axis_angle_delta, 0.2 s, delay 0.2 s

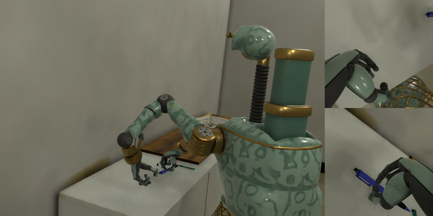R 440 153 18, -2 11 -99, 89 45 3, 1, tips 15 29 91, 17 46 91, 5 38 53. L 220 290 80, -25 -85 -46, -40 -34 85, 18, tips 14 -18 91, 14 -61 92, 6 -36 62. Camera -885 699 588, 92 -35 -19, -34 -94 8

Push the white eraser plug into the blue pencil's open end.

right position: 0.1 0.0 -1.5; gripper: 0.1; thumb: 0.0 0.5 -0.2; index: 0.0 -0.7 -0.5; middle: 0.0 0.0 0.0
left position: 0.0 0.0 0.0; gripper: 1.9; thumb: 0.0 0.0 0.0; index: 0.0 0.0 0.0; middle: 0.0 0.0 -0.1
